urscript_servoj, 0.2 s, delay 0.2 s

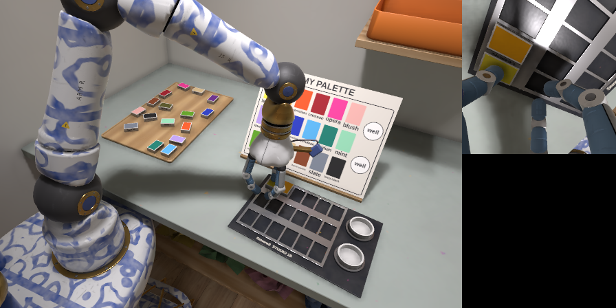R joints 8 19 -53 110 12 62 125, 283 -317 38, -9 1 -100, -98 18 9, 39, tips 0 -53 147, 13 8 147, -13 7 146. Torso joints 372. Base. Camera -199 -407 540, 72 26 -64, 37 -93 4
servoj([0.1423, 0.3366, -0.9175, 1.9165, 0.2159, 1.0796, 2.1762])
rq_move(185)
set_thumb([0.000, -0.053, 0.147])
set_index([0.013, 0.008, 0.147])
set_middle([-0.013, 0.007, 0.146])
set_torso([0.372])
set_base([0.000, 0.000, 0.0000])

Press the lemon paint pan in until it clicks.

servoj([0.1513, 0.3634, -0.9081, 1.9233, 0.2285, 1.0623, 2.1694])
rq_move(184)
set_thumb([0.000, -0.052, 0.147])
set_index([0.013, 0.007, 0.147])
set_base([0.000, 0.000, -0.0001])
